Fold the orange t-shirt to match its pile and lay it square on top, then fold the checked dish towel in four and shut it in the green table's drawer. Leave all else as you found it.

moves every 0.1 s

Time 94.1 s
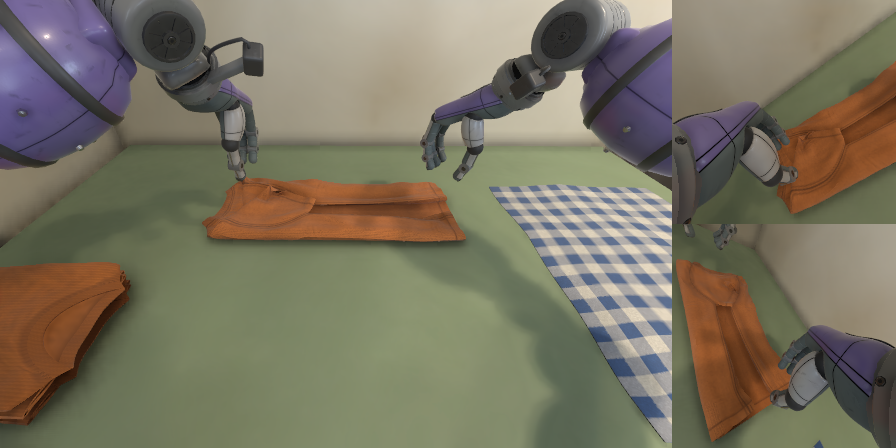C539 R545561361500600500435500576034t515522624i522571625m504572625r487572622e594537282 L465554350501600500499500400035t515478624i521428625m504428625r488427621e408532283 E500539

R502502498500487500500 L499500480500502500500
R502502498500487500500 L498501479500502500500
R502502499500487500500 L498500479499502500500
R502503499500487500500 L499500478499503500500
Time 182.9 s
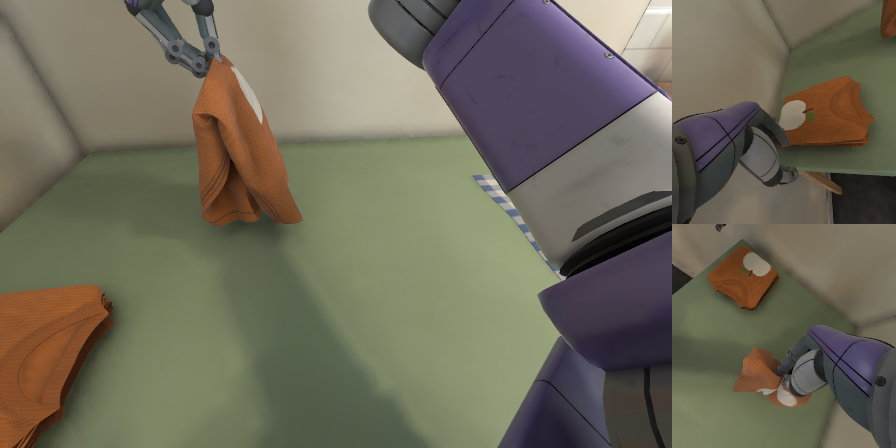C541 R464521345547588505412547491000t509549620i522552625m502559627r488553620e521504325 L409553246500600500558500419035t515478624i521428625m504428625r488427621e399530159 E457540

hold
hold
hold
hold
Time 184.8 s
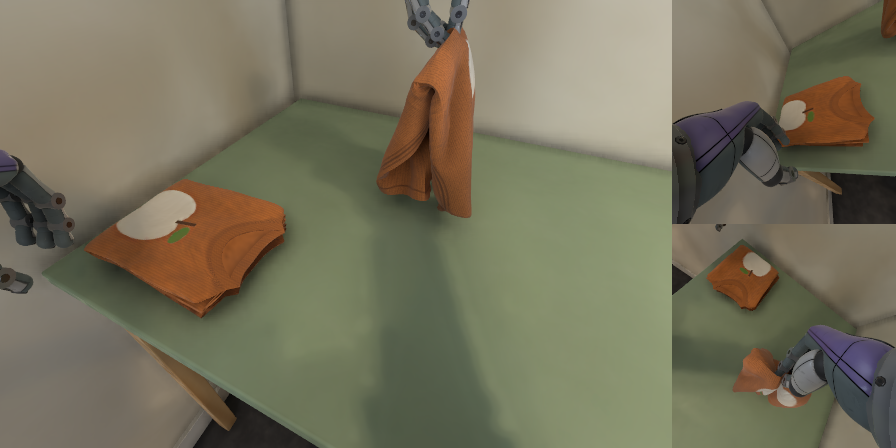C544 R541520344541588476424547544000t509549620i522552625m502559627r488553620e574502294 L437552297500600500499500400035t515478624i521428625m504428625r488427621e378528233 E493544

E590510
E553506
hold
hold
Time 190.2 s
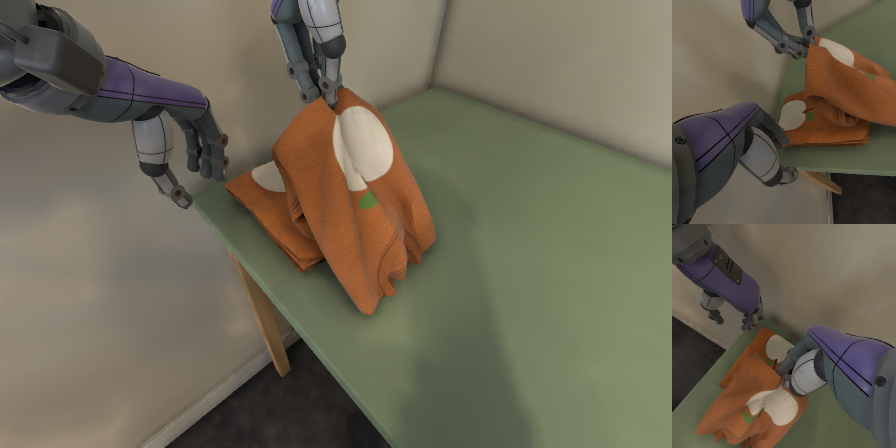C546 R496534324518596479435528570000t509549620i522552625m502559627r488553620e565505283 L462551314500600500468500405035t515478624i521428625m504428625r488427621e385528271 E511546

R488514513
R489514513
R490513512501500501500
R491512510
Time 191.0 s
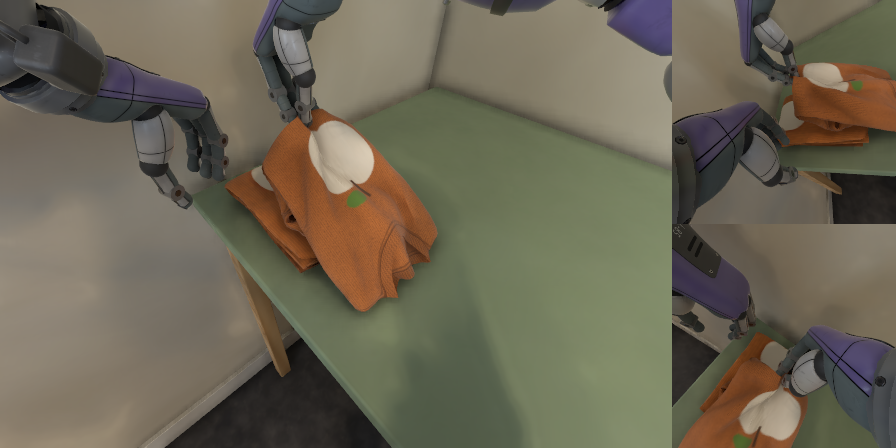C546 R489543332518597481434526571000t509549620i522552625m502559627r488553620e557510286 L462551314500600500468500405035t515478624i521428625m504428625r488427621e385528271 E511546

hold
hold
hold
R498502502
R496504505
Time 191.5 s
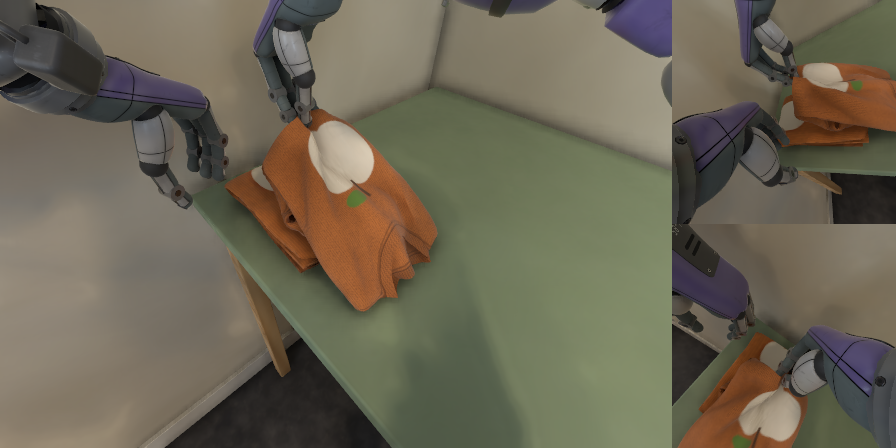C546 R489543332518597481434526571000t509549620i522552625m502559627r488553620e557510286 L462551314500600500468500405035t515478624i521428625m504428625r488427621e385528271 E511546

R494507508e492501501
R494508509e492502501
R492510510501499501500e491504502
R491512512e491505501
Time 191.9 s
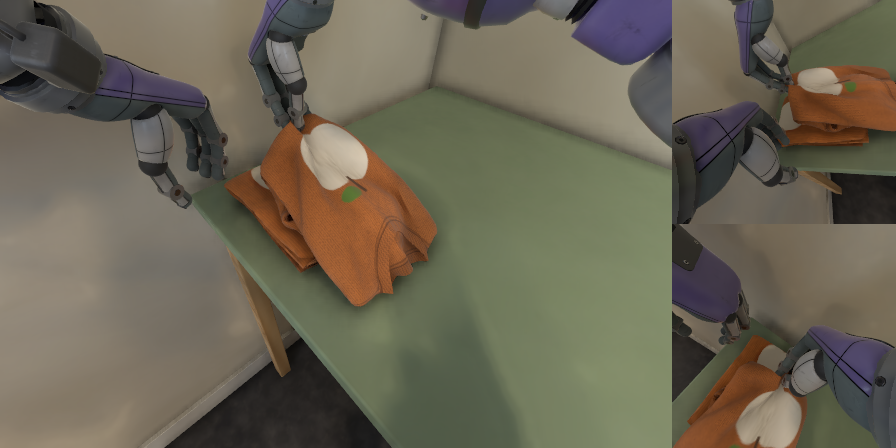C546 R486546336517597481434525570000t509549620i522552625m502559627r488553620e554511287 L462551314500600500468500405035t515478624i521428625m504428625r488427621e385528271 E511546

R491513513501500501500e490502501
R491513512501500501500e489499502
R491513512502500501500
R491512511
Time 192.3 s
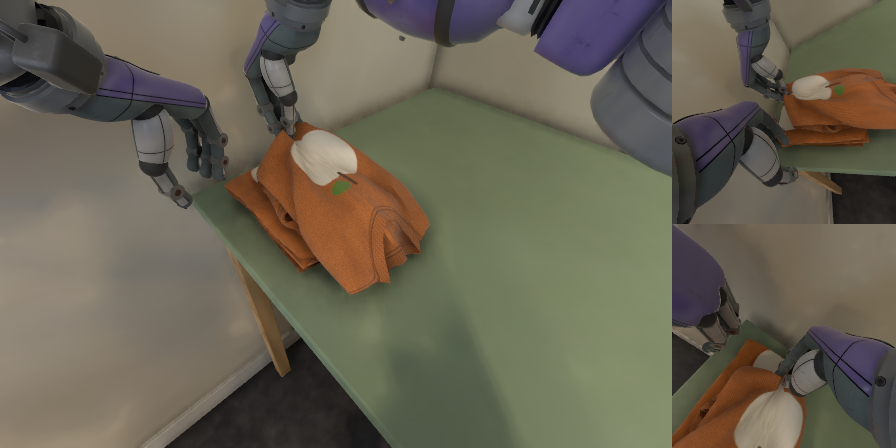C546 R482552341516597483433523571000t509549620i522552625m502559627r488553620e549512287 L462551314500600500468500405035t515478624i521428625m504428625r488427621e385528271 E511546

R491514511501500501500
R491514511501500501500
R491514511502500501500
R491514511502500501500
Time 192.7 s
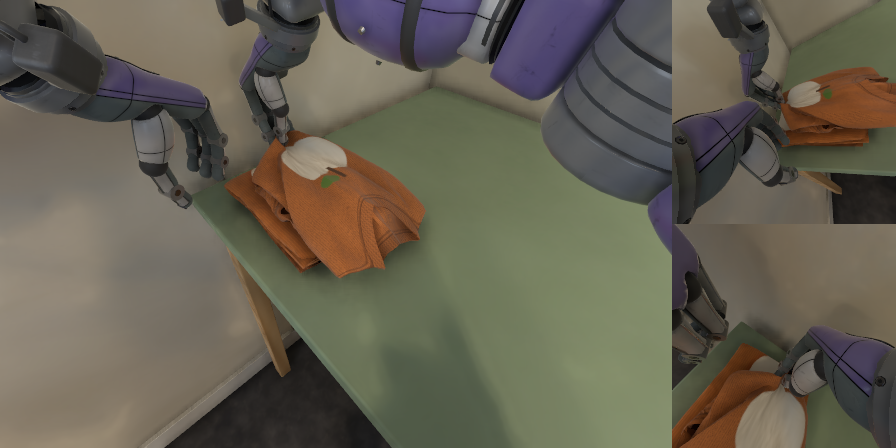C546 R478558346515598484433522571000t509549620i522552625m502559627r488553620e543515288 L462551314500600500468500405035t515478624i521428625m504428625r488427621e385528271 E511546

R492513510502500501500
R493512509
R495509507501500501500
R496507505501500501500
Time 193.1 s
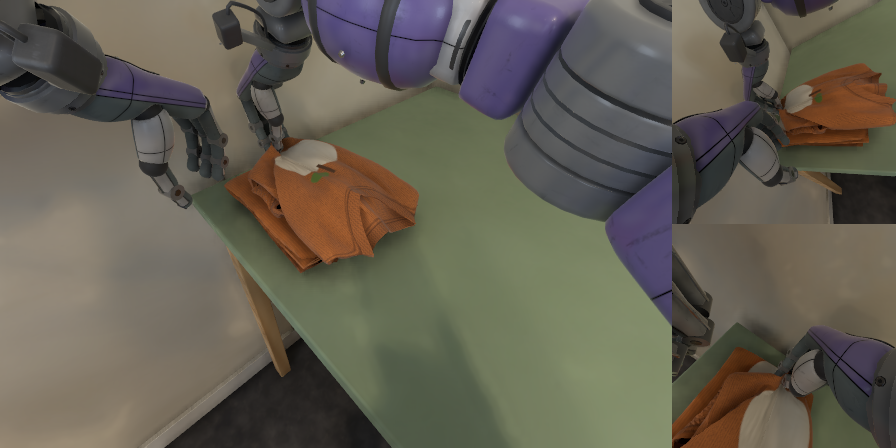C546 R476562349513598486433520571000t509549620i522552625m502559627r488553620e539519288 L462551314500600500468500405035t515478624i521428625m504428625r488427621e385528271 E511546

R498504503
hold
hold
hold
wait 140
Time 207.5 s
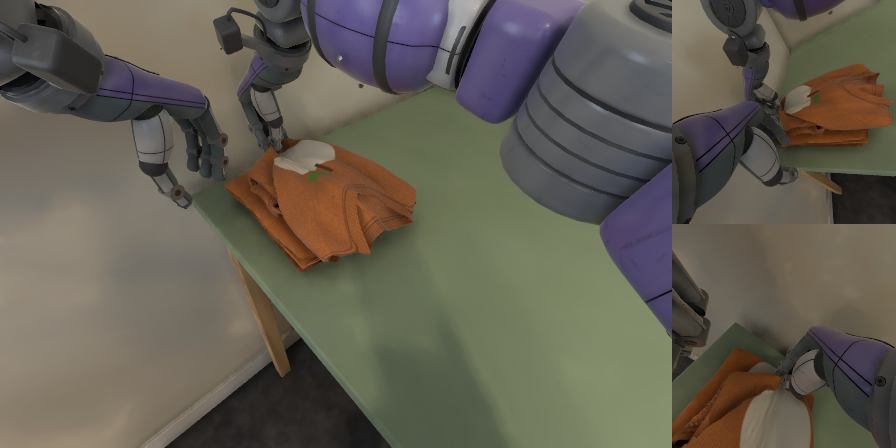C546 R475563350513598486433519572000t509549620i522552625m502559627r488553620e538519288 L462551314500600500468500405035t515478624i521428625m504428625r488427621e385528271 E511546

R500495500
R500490500499500500500
R500484499
R500481499499500499500
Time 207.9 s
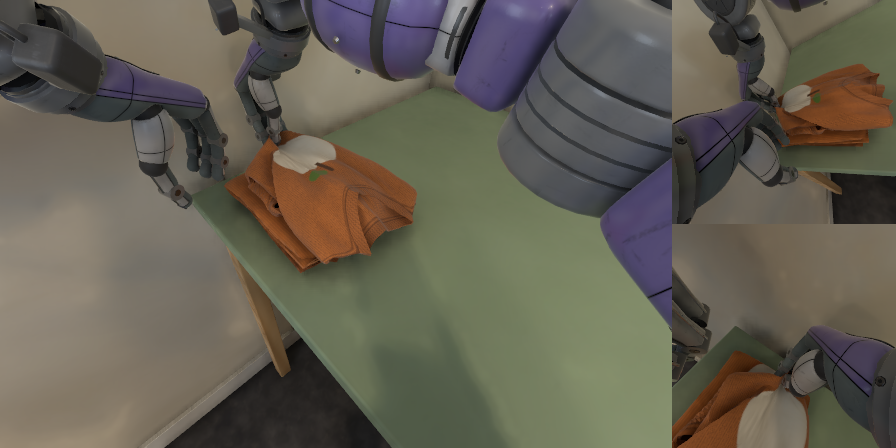C546 R476558349513598485433520571000t509549620i522552625m502559627r488553620e537518288 L462551314500600500468500405035t515478624i521428625m504428625r488427621e385528271 E511546

R501476498
R502474497499501499500
R503474497
R503474497499500499500
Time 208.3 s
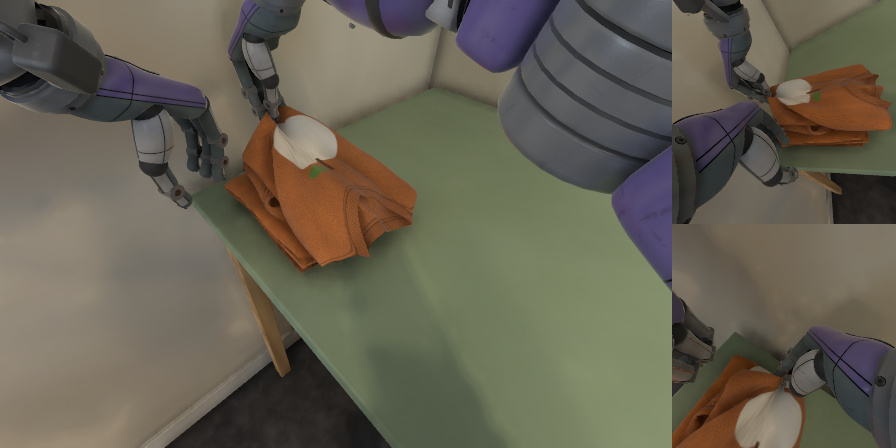C546 R476548348514598484434522572000t509549620i522552625m502559627r488553620e535512287 L462551314500600500468500405035t515478624i521428625m504428625r488427621e385528271 E511546

R504475495499500499500
R505475493499500499500e501482495
R508475492499500499500
R510475491499500499500
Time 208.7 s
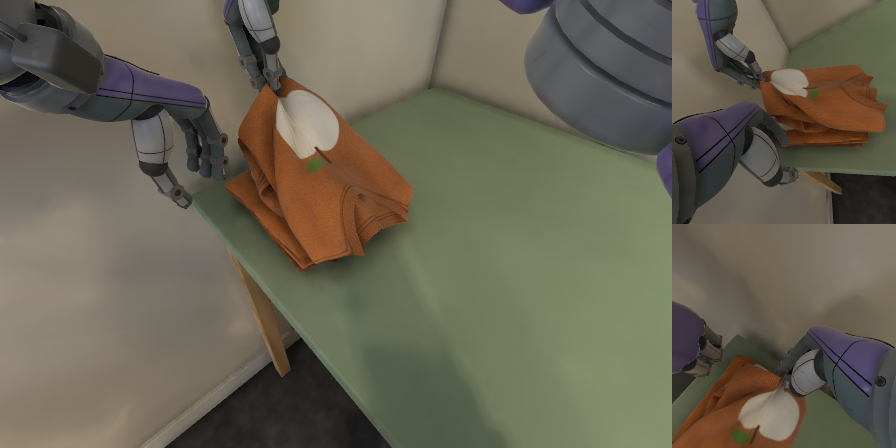C546 R479537345516597483434524571000t509549620i522552625m502559627r488553620e535506285 L462551314500600500468500405035t515478624i521428625m504428625r488427621e385528271 E511546

R510477489498500499500e510484494
R511478487e512482496
R512479486499500499500
R512480486
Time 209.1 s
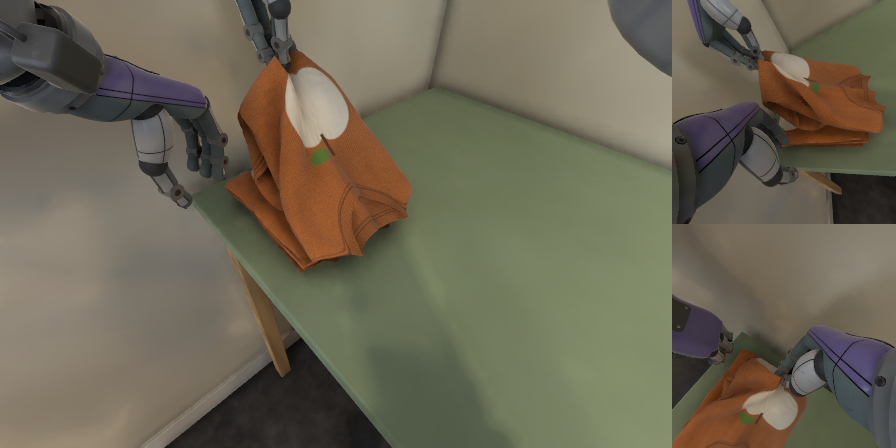C546 R484528340517597481434525571000t509549620i522552625m502559627r488553620e541499283 L462551314500600500468500405035t515478624i521428625m504428625r488427621e385528271 E511546

R512483487
R513484486
R514485484
R515485483
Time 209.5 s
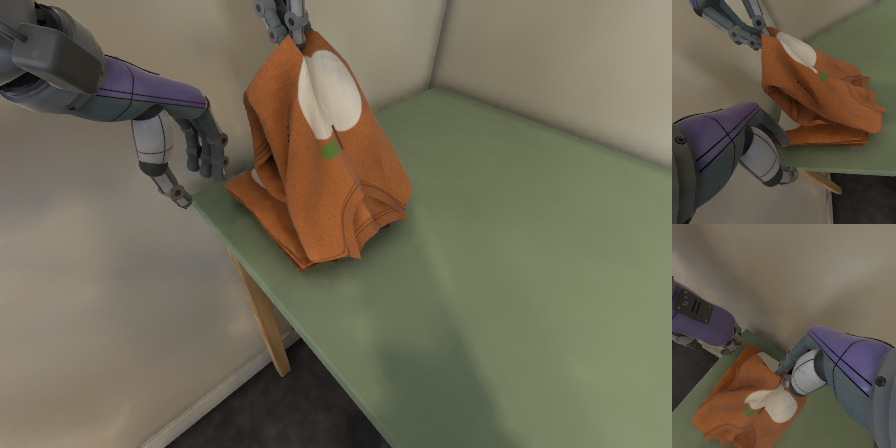C546 R489522334517597481434525571000t509549620i522552625m502559627r488553620e549496282 L462551314500600500468500405035t515478624i521428625m504428625r488427621e385528271 E511546

R515486483
R516487482
R515489483
R514491484
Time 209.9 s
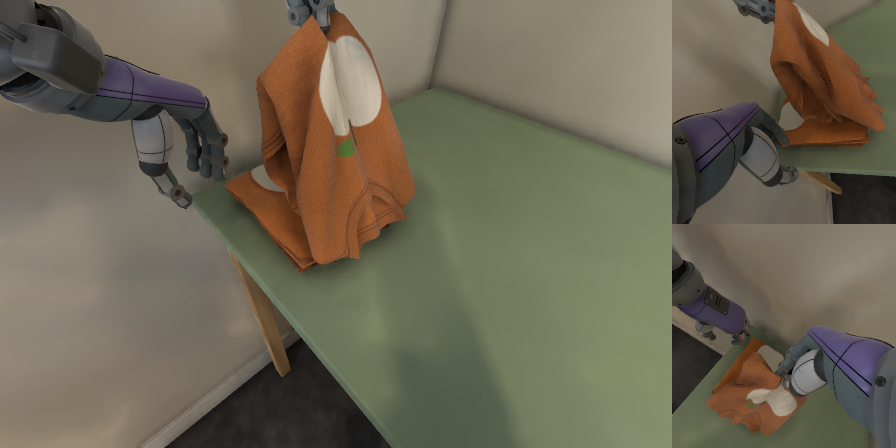C546 R496517327517597482434525571000t509549620i522552625m502559627r488553620e558493279 L462551314500600500468500405035t515478624i521428625m504428625r488427621e385528271 E511546

R511494487
R508496491
R505498495
hold
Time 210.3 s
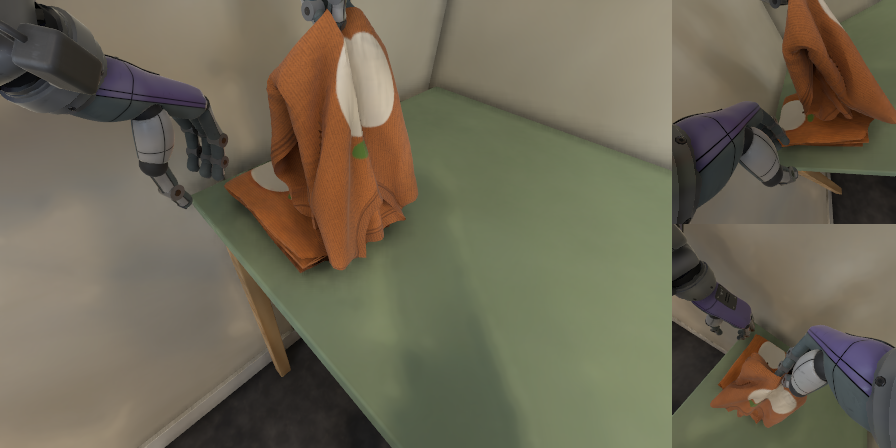C546 R499516323517597481434525571000t509549620i522552625m502559627r488553620e563492278 L462551314500600500468500405035t515478624i521428625m504428625r488427621e385528271 E511546

hold
hold
hold
hold
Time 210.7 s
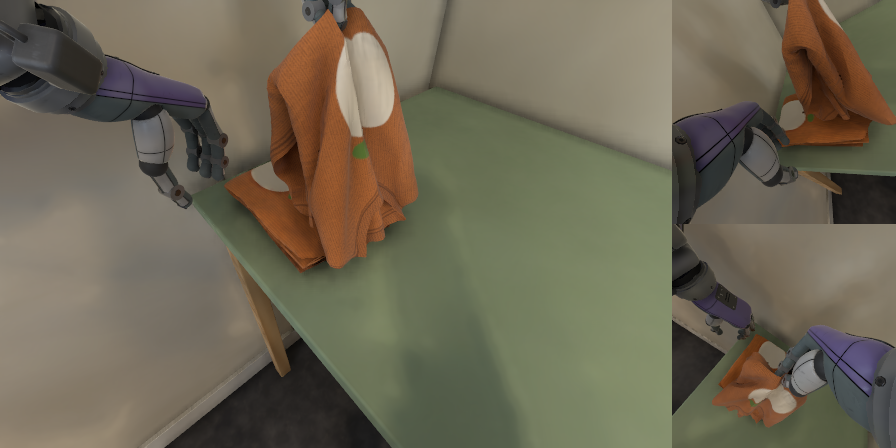C546 R499516324517597481434526571000t509549620i522552625m502559627r488553620e563492278 L462551314500600500468500405035t515478624i521428625m504428625r488427621e385528271 E511546

hold
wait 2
R500499500
hold
hold
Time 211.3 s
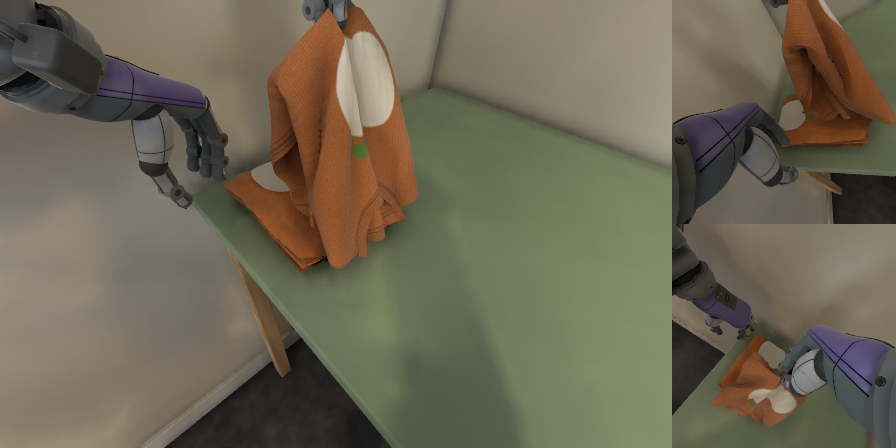C546 R499515324517597481434526571000t509549620i522552625m502559627r488553620e563492278 L462551314500600500468500405035t515478624i521428625m504428625r488427621e385528271 E511546

hold
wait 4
R504500496
R508499491
R513499485
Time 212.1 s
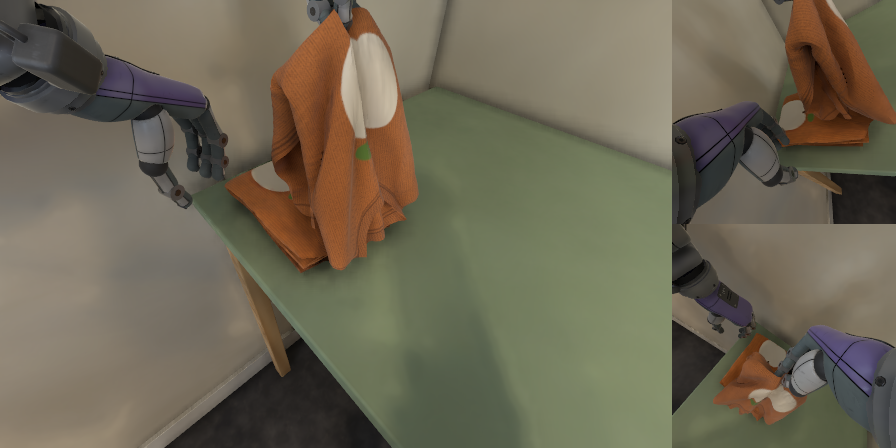C546 R500515323517597481434526571000t509549620i522552625m502559627r488553620e565492277 L462551314500600500468500405035t515478624i521428625m504428625r488427621e385528271 E511546

R517498481
R520498478
R523498475
R523498474
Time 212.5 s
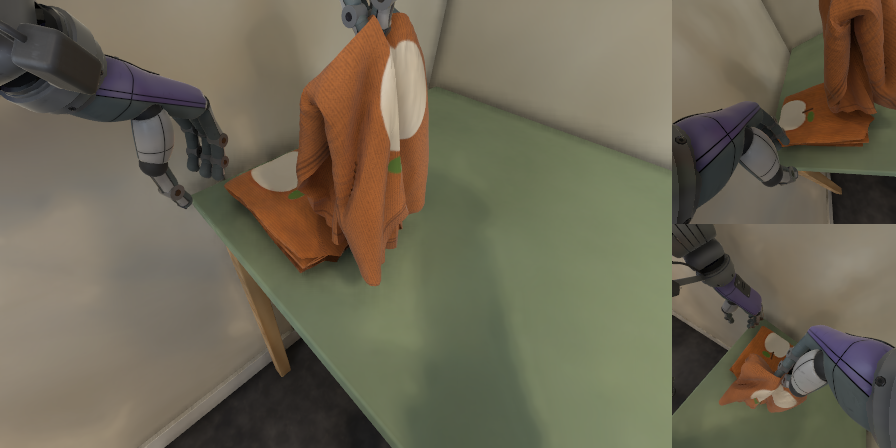C546 R508515313517597482434525571000t509549620i522552625m502559627r488553620e576493274 L462551314500600500468500405035t515478624i521428625m504428625r488427621e385528271 E511546

R524498474e527500485
R523499475e525499484
R524499474499500499500
R524499474
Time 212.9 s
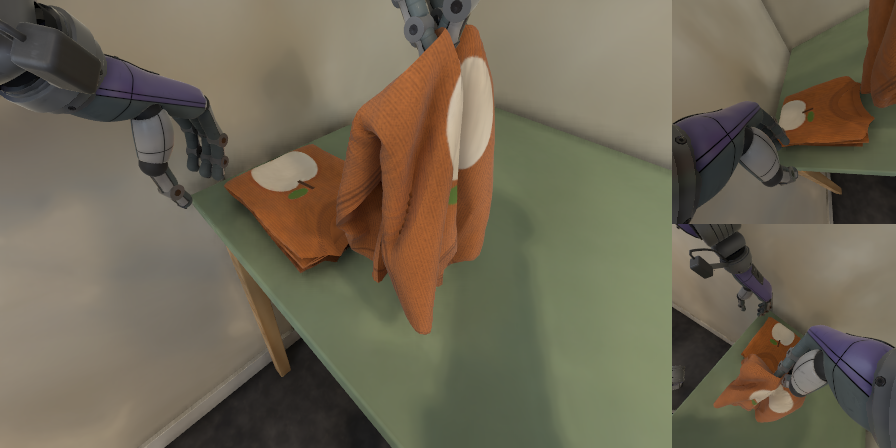C546 R518514302518597481434526571000t509549620i522552625m502559627r488553620e587494267 L462551314500600500468500405035t515478624i521428625m504428625r488427621e385528271 E511546

R524499475
R524499475
R523499475
R523500474
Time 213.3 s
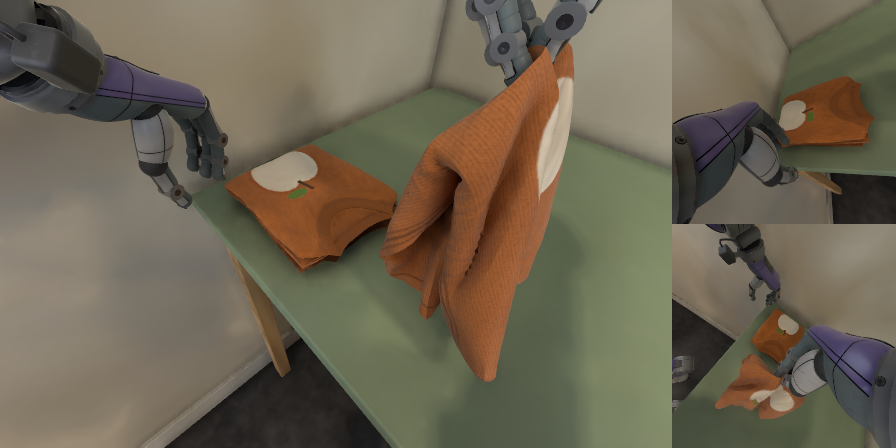C546 R528514292518597481434526571000t509549620i522552625m502559627r488553620e597496260 L462551314500600500468500405035t515478624i521428625m504428625r488427621e385528271 E511546

R524500474e522504477
R523500475
R524500474
R523500475
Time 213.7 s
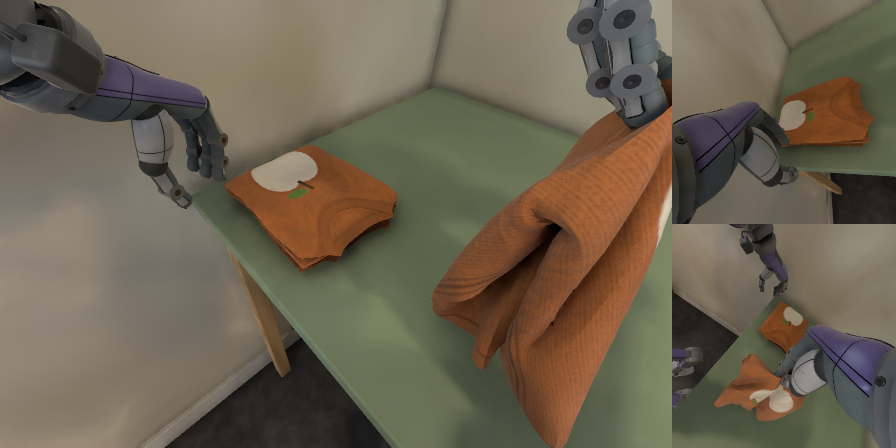C546 R538514281518597481434526571000t509549620i522552625m502559627r488553620e606498251 L462551314500600500468500405035t515478624i521428625m504428625r488427621e385528271 E511546

R524500475
R524500474
R524500475
R524501475
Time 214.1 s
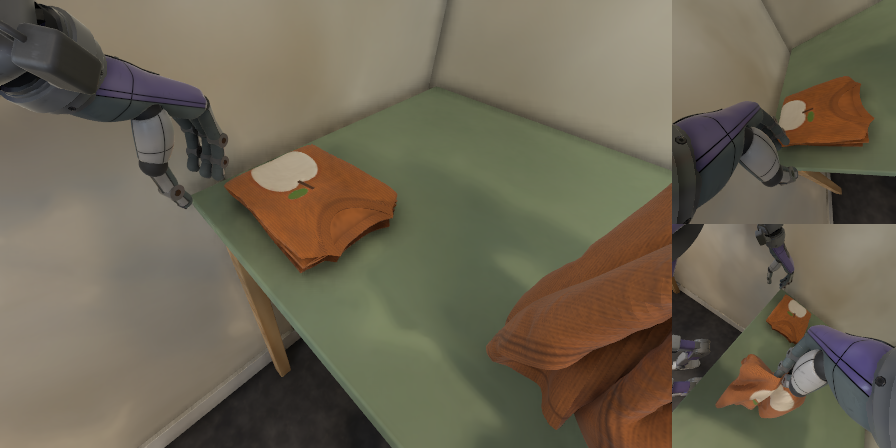C546 R548514271518597481434526571000t509549620i522552625m502559627r488553620e613502240 L462551314500600500468500405035t515478624i521428625m504428625r488427621e385528271 E511546

R523501475
R522501476
R520500479e510508474
R515501484
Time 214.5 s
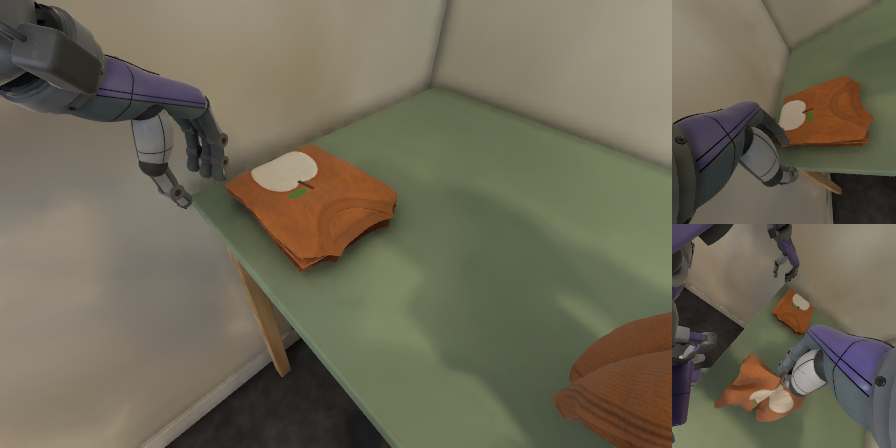C546 R557515261518597481434526571000t509549620i522552625m502559627r488553620e619507229 L462551314500600500468500405035t515478624i521428625m504428625r488427621e385528271 E511546

R510500489
R505500494
R502500498
hold
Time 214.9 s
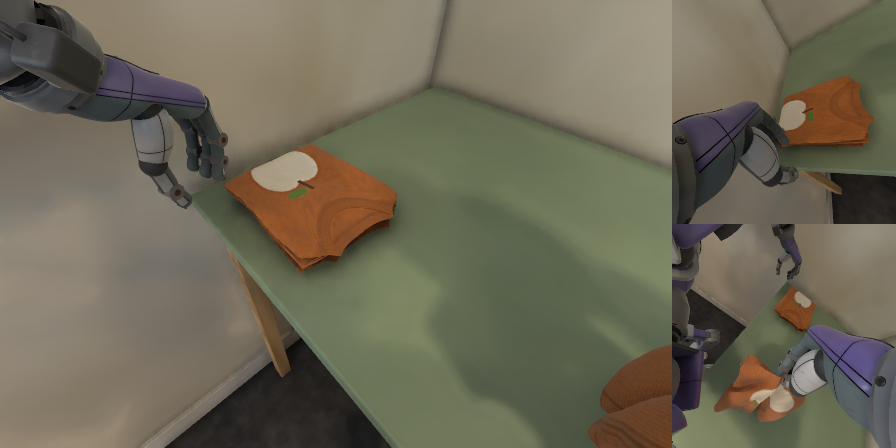C546 R560515258518597481434526571000t509549620i522552625m502559627r488553620e620508226 L462551314500600500468500405035t515478624i521428625m504428625r488427621e385528271 E511546

hold
hold
hold
hold
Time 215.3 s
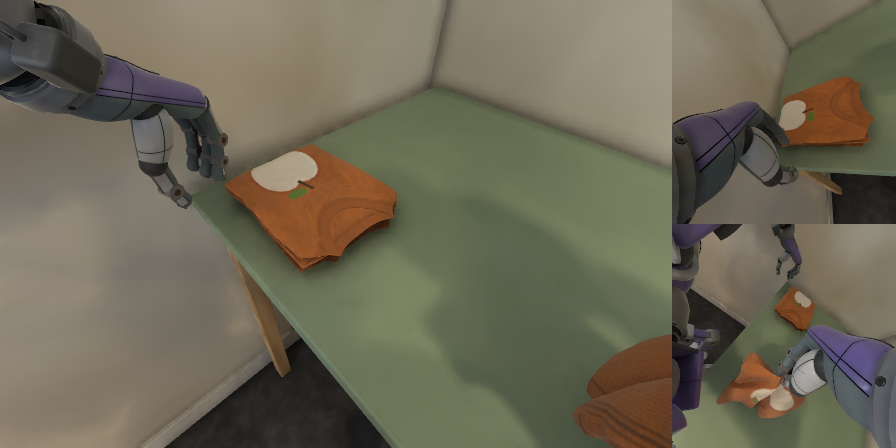C546 R560515258518596481434526571000t509549620i522552625m502559627r488553620e620508226 L462551314500600500468500405035t515478624i521428625m504428625r488427621e385528271 E511546

E489498
E463495
E428490
E395486
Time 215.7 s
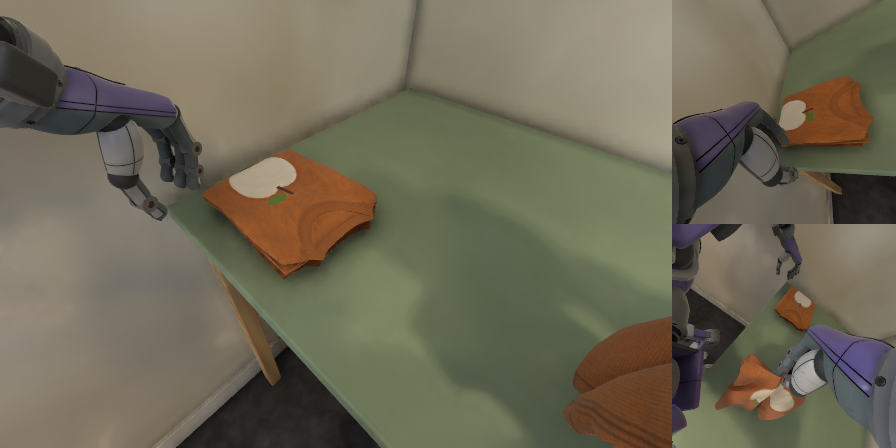C545 R556515264520596483427526563000t509549620i522552625m502559627r488553620e619508239 L453551309500600500479500402035t515478624i521428625m504428625r488427621e381528258 E505545

E377484
E376484
E394486
E428490
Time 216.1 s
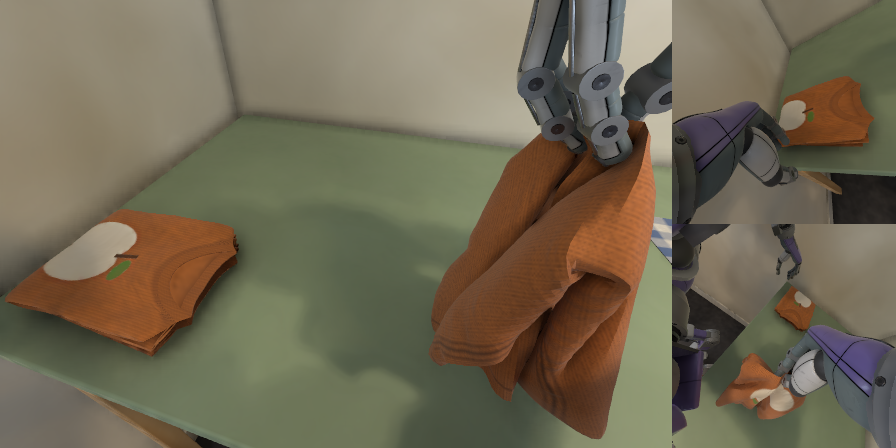C542 R532517286526596495406526520000t509549620i522552625m502559627r488553620e600510294 L420553275500600500528500404035t515478624i521428625m504428625r488427621e382529196 E476541

hold
hold
hold
hold
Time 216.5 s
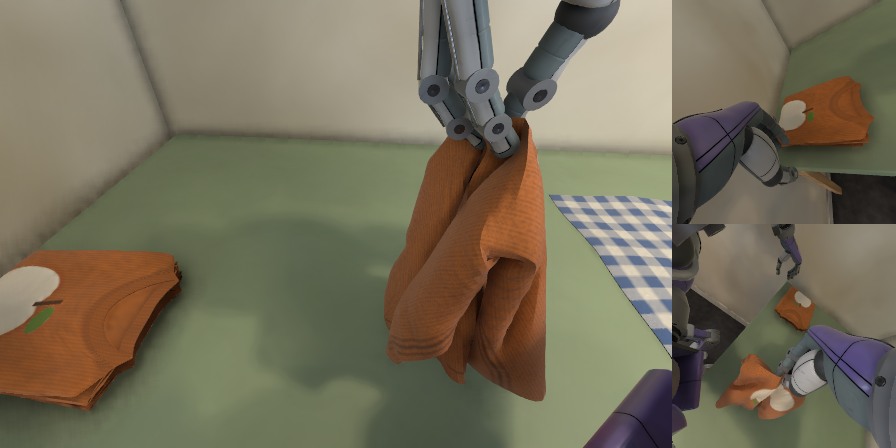C541 R524517290526596498404526507000t509549620i522552625m502559627r488553620e590510307 L414553264500600500541500409035t515478624i521428625m504428625r488427621e387530180 E469540

hold
hold
hold
hold
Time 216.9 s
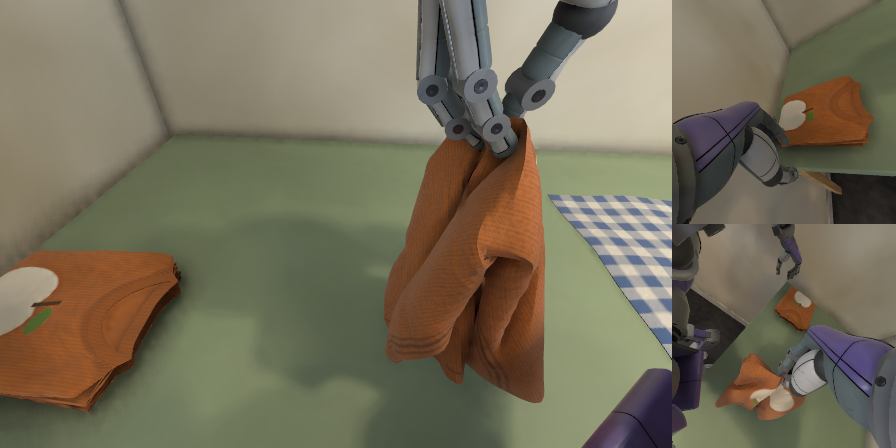C541 R524517290526596498404526507000t509549620i522552625m502559627r488553620e590510307 L414553264500600500541500409035t515478624i521428625m504428625r488427621e387530180 E469540

hold
hold
hold
hold
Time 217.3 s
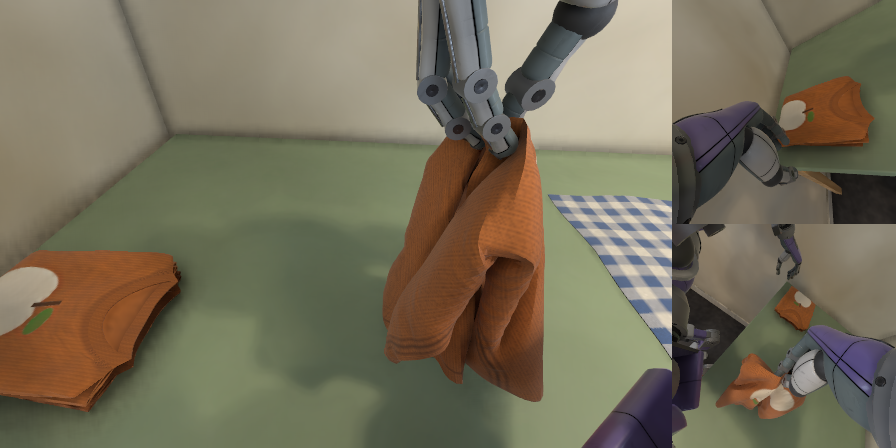C541 R524517290526596498404526507000t509549620i522552625m502559627r488553620e590510307 L414553264500600500541500409035t515478624i521428625m504428625r488427621e387530180 E469540

hold
E501500
E516503
E545507
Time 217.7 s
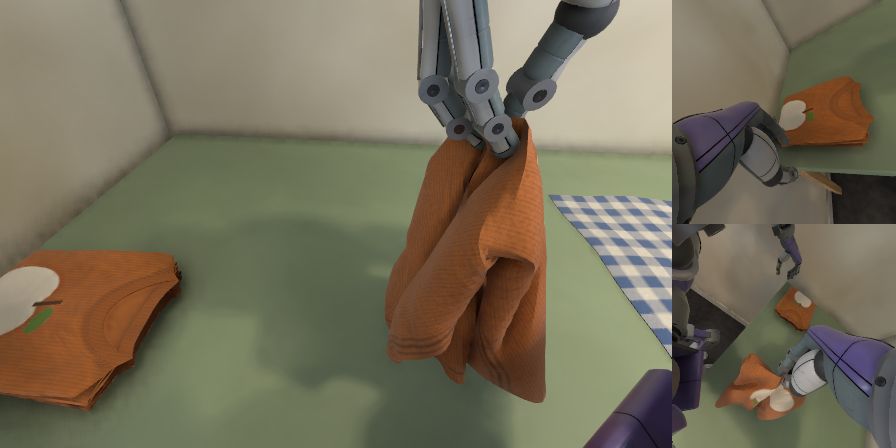C541 R525517290526596498404526508000t509549620i522552625m502559627r488553620e591510306 L415553265500600500540500408035t515478624i521428625m504428625r488427621e387530181 E469540

E580513
E607516
E617518
E605516
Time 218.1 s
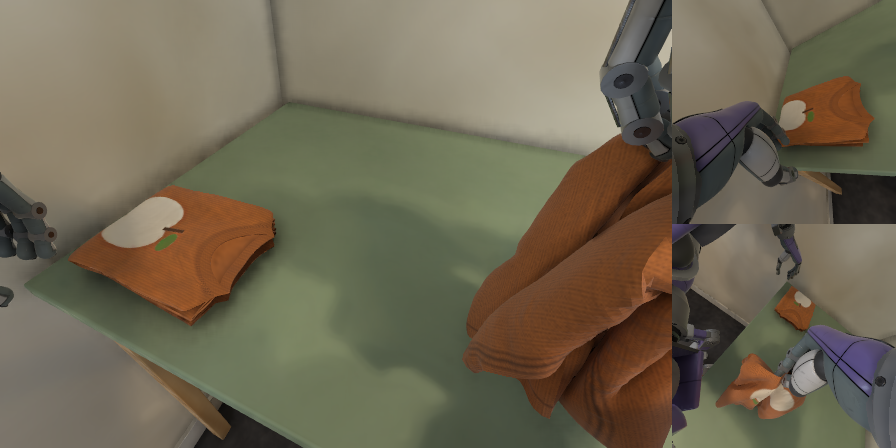C544 R546516277524596488413526542000t509549620i522552625m502559627r488553620e613509268 L434552294500600500504500400035t515478624i521428625m504428625r488427621e378529227 E491543

E576512
hold
hold
hold
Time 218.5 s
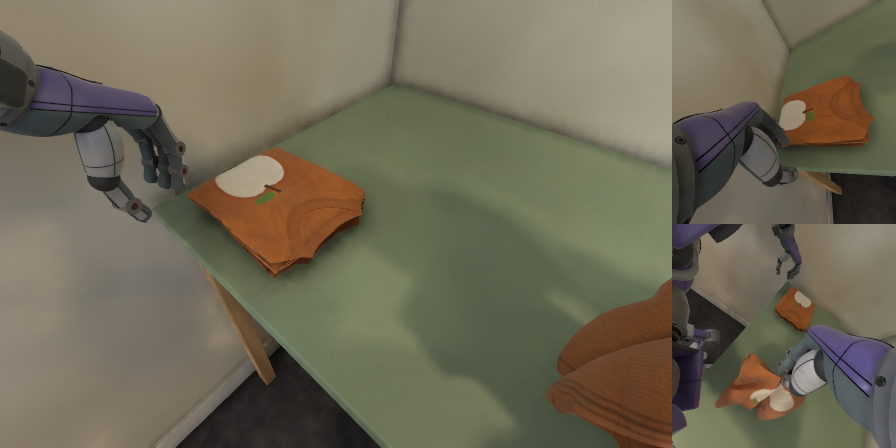C546 R556515264520596483427526563000t509549620i522552625m502559627r488553620e619508239 L453551309500600500479500402035t515478624i521428625m504428625r488427621e381528258 E505546

hold
hold
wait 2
R498501502
R495503504
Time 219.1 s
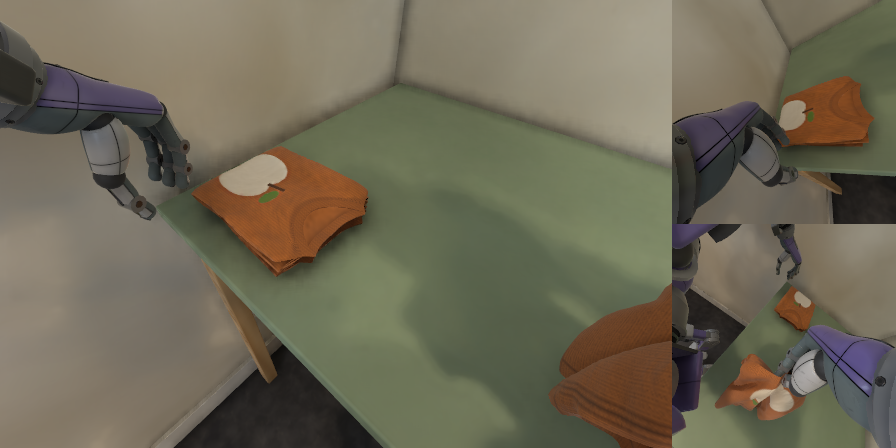C546 R556515264520596483428526564000t509549620i522552625m502559627r488553620e619508238 L454551310500600500478500403035t515478624i521428625m504428625r488427621e381528259 E506546

R492506507
R489508509
R486510511500500501500
R485510512
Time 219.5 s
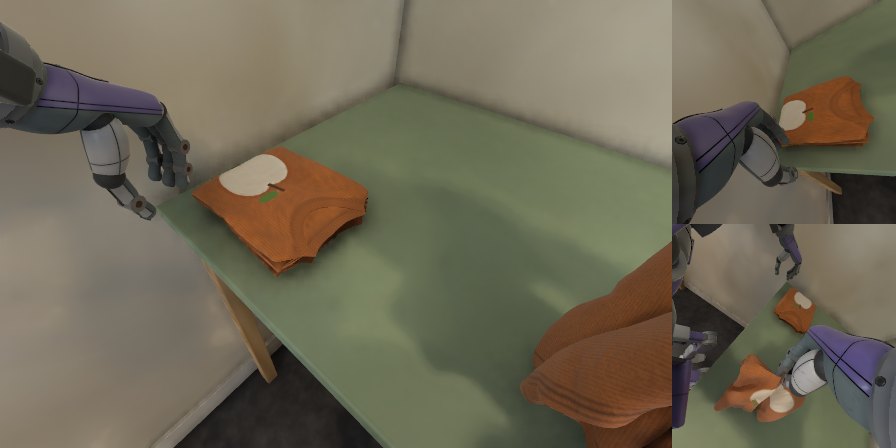C546 R551519268519597482427526564000t509549620i522552625m502559627r488553620e618508241 L454551310500600500478500403035t515478624i521428625m504428625r488427621e382528259 E506546

R485511513
R485511512
R485511512
R485511512
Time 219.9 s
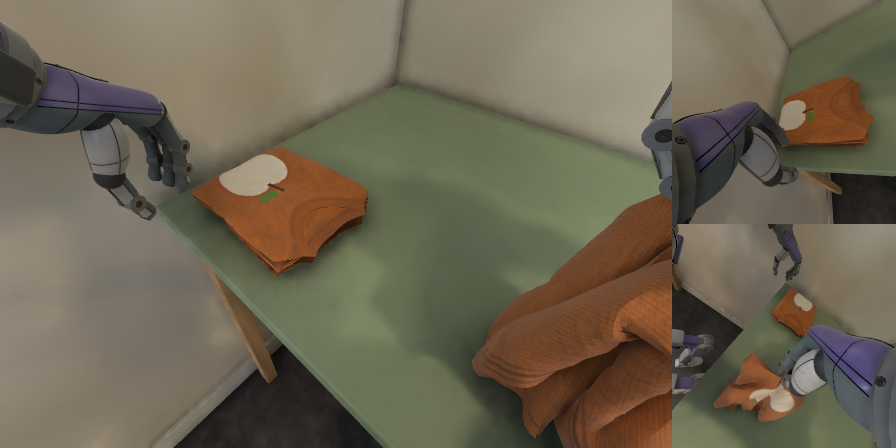C546 R546523273519597482427526564000t509549620i522552625m502559627r488553620e616508247 L454551310500600500478500403035t515478624i521428625m504428625r488427621e382528259 E506546

R485511513
R485511513e493498512
R486511512e493498511
R485511512e493499512
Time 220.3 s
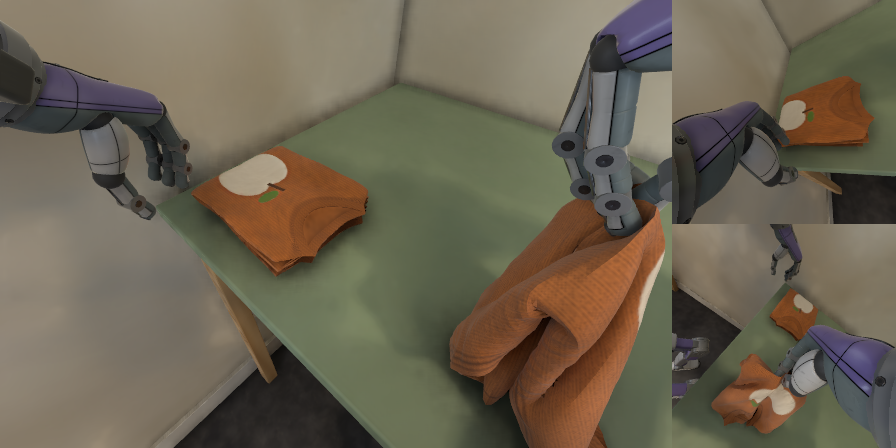C546 R539528278519597482427526564000t509549620i522552625m502559627r488553620e613507252 L454551310500600500478500403035t515478624i521428625m504428625r488427621e382528259 E506546

R485511512
R485512512500500499500
R486512512
R486512512
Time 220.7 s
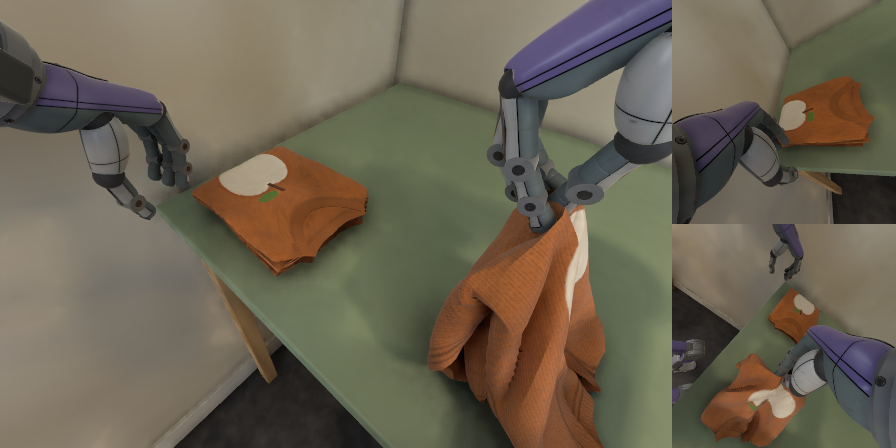C546 R533533283520596482428527564000t509549620i522552625m502559627r488553620e609507259 L454551310500600500478500403035t515478624i521428625m504428625r488427621e382528259 E506546

R485512512500500500500
R485512512499500499500
R485512512
R485512513
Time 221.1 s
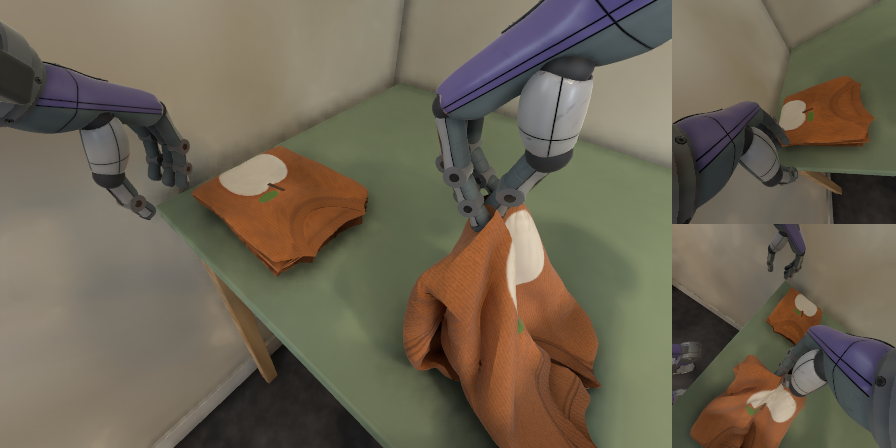C546 R527538288521596481428529563000t509549620i522552625m502559627r488553620e604508265 L454551310500600500478500403035t515478624i521428625m504428625r488427621e382528259 E506546

R485511513500500500500
R486511512
R485510513500500500500
R485510513
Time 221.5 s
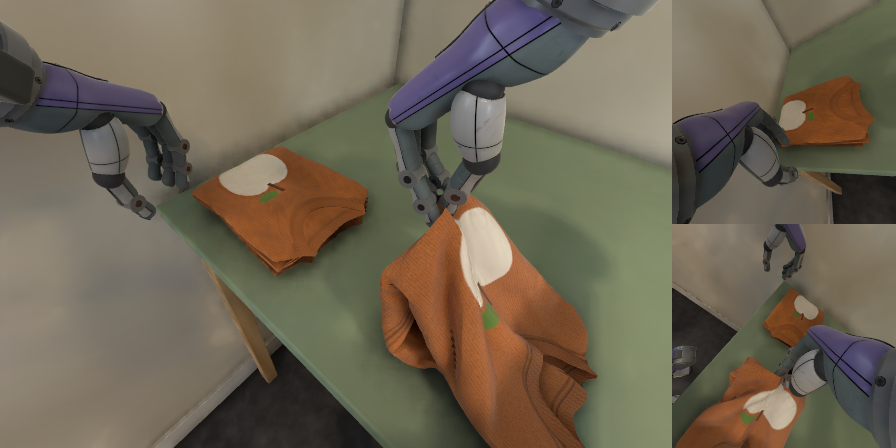C546 R521542294522596481428529563000t509549620i522552625m502559627r488553620e599509271 L454551310500600500478500403035t515478624i521428625m504428625r488427621e382528259 E506546

R485511513500500499500e486499512
R485511512
R484510513500500500500
R484510513
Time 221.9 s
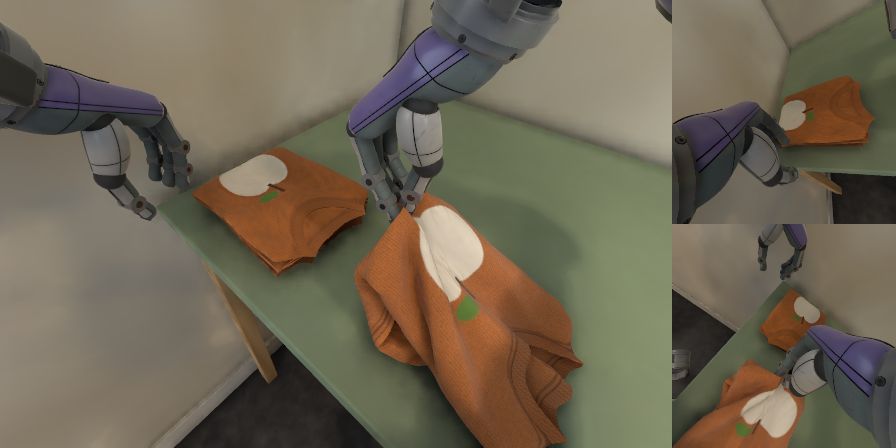C546 R514547299522595480428530563000t509549620i522552625m502559627r488553620e593510276 L454551310500600500478500403035t515478624i521428625m504428625r488427621e382528259 E506546

R485509513500500500500
R485509513
R484509514500500500500
R484508514
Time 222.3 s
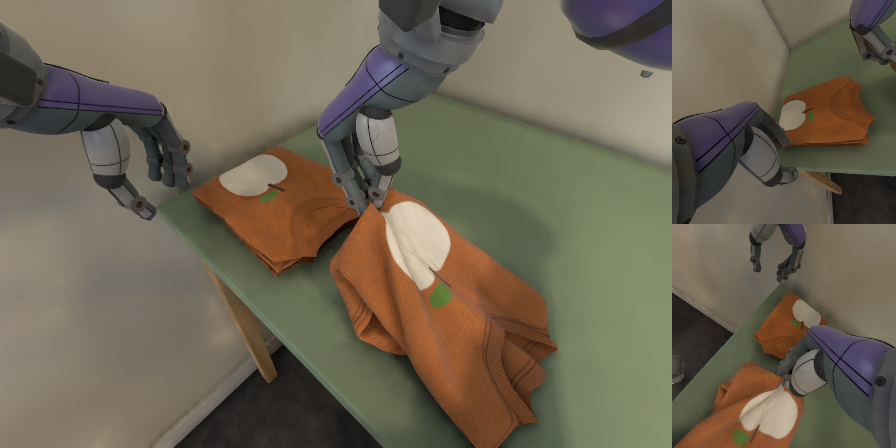C546 R508550305523595480428530563000t509549620i522552625m502559627r488553620e587511281 L454551310500600500478500403035t515478624i521428625m504428625r488427621e381528259 E506546

R485508514
R485507514
R485506514
R484505514
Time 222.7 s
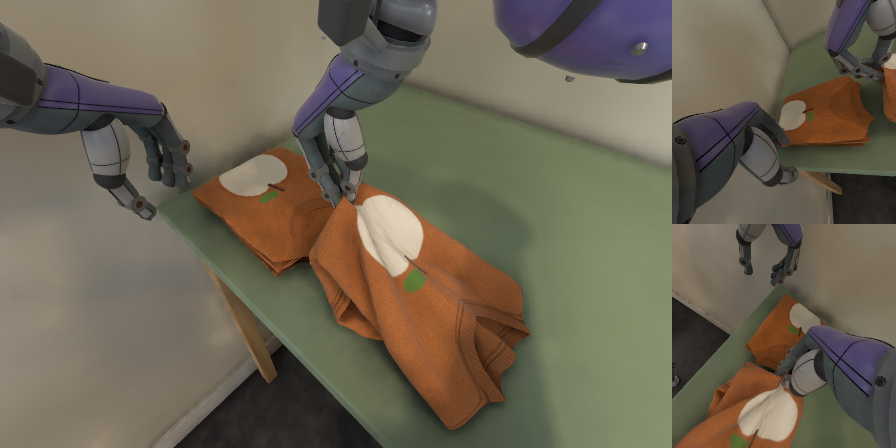C546 R501553310523595480428531563000t509549620i522552625m502559627r488553620e580513285 L454551310500600500478500403035t515478624i521428625m504428625r488427621e381528259 E506546

R484504515e484498507
R484504515
R484503515
R483504515501500501500
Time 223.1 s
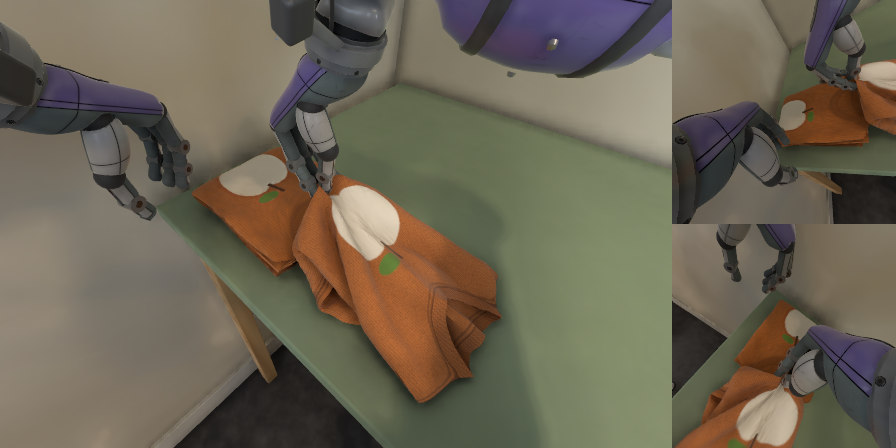C546 R495555316523595480428530563000t509549620i522552625m502559627r488553620e573513288 L454551310500600500478500403035t515478624i521428625m504428625r488427621e382528259 E506546

R483504515
R484504515502500501500
R484503515502500501500
R484503515502500502500
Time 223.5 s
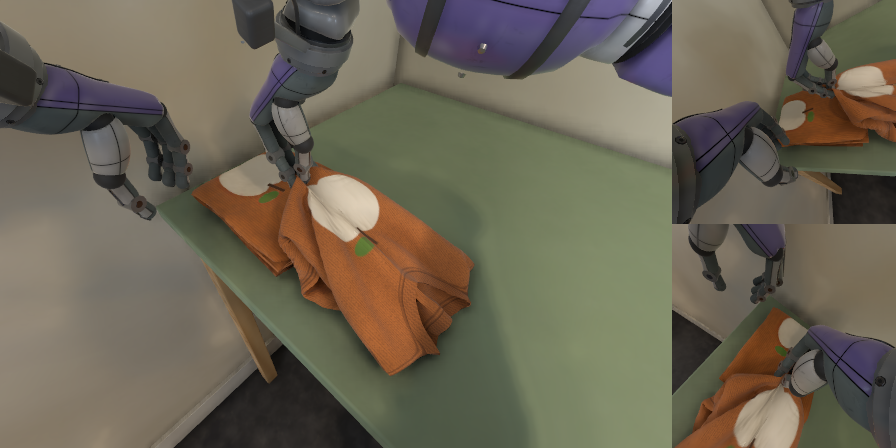C546 R488556323521596481428528563000t509549620i522552625m502559627r488553620e565514290 L454551310500600500478500403035t515478624i521428625m504428625r488427621e381528259 E506546

R484503514
R483502515501500502500
R483502515502500501500
R484503515502500502500
